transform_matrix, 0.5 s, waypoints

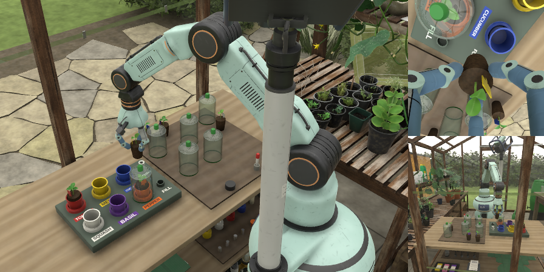R 545 149 192, -1 -1 -100, 100 2 -1, 36, tips 0 -26 146, 22 12 146, -23 13 146. Base. Camera -423 753 1076, 58 -55 -60, -68 -73 1
matrix: -0.020 1.000 -0.011 0.545 1.000 0.020 -0.006 0.149 -0.006 -0.011 -1.000 0.192; gripper: 0.036; thumb: 0.000 -0.026 0.146; index: 0.022 0.012 0.146; middle: -0.023 0.013 0.146
base: 0.000 0.000 0.000

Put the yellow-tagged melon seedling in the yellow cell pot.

matrix: 0.000 1.000 -0.002 0.580 1.000 0.000 -0.001 0.284 -0.001 -0.002 -1.000 0.152; gripper: 0.021; thumb: 0.000 -0.021 0.145; index: 0.016 0.008 0.144; middle: -0.016 0.010 0.144
